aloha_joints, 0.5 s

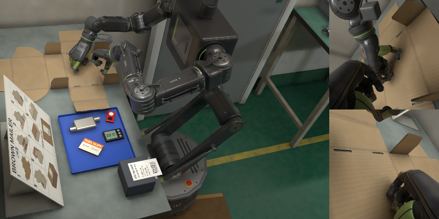R joints 11 37 -11 107 53 -73 -23, 449 -265 798, 2 0 -100, 74 67 1, 25, tips 16 19 106, 16 74 107, 6 44 74, -10 40 66, -22 39 60. L joints 78 12 -95 110 39 -59 29, 401 -145 899, 36 6 -93, -26 97 -4, 15, tips 17 -26 106, 18 -67 107, 6 -43 74, -10 -40 66, -22 -39 59. Torso joints 410. Base. Camera 776 1087 2112, -36 -58 -73, -92 34 19
[1.361, 0.205, -1.664, 1.920, 0.680, -1.035, 0.510, 0.15, 0.017, -0.026, 0.106, 0.018, -0.067, 0.107, 0.006, -0.043, 0.074, -0.010, -0.040, 0.066, -0.022, -0.039, 0.059, 0.192, 0.645, -0.188, 1.872, 0.918, -1.274, -0.396, 0.26, 0.016, 0.019, 0.106, 0.016, 0.074, 0.107, 0.006, 0.044, 0.074, -0.010, 0.040, 0.066, -0.022, 0.039, 0.060, 0.410, 0.000, 0.000, 0.000]

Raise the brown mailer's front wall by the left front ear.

[1.321, 0.145, -1.747, 2.149, 0.500, -1.250, 0.673, 0.16, 0.018, -0.025, 0.107, 0.017, -0.069, 0.108, 0.006, -0.043, 0.075, -0.010, -0.040, 0.066, -0.021, -0.039, 0.059, 0.177, 0.637, -0.196, 1.843, 0.914, -1.254, -0.417, 0.36, 0.017, 0.014, 0.109, 0.014, 0.084, 0.111, 0.006, 0.044, 0.074, -0.010, 0.041, 0.066, -0.021, 0.039, 0.060, 0.409, 0.000, 0.000, 0.000]
